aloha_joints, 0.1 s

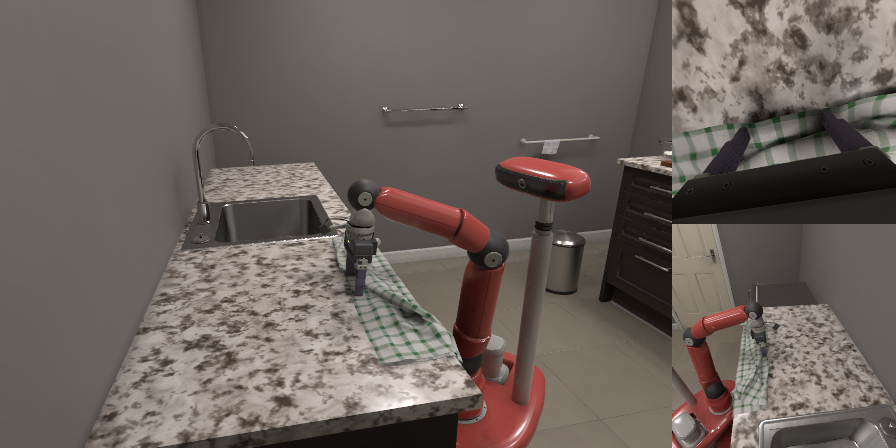R joints 106 -14 49 79 12 103 -8, 316 -208 925, 8 -9 -99, -71 -70 0, 100. Torso joints 184. Camera 1134 317 1415, -77 -54 -33, -57 82 -3
[1.847, -0.247, 0.857, 1.377, 0.215, 1.802, -0.141, 0.91, 0.184]

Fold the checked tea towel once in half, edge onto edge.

[1.829, -0.292, 0.799, 1.417, 0.238, 1.806, -0.181, 0.91, 0.183]
